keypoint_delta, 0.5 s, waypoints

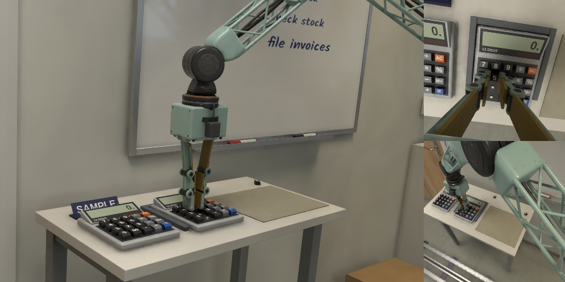R -15 393 1276, 1 100 0, 74 0 68, 19. Base. Camera 1248, 1 19 98, 100 -8 0

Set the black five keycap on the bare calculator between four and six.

R501501500487500490509500510 B500500500
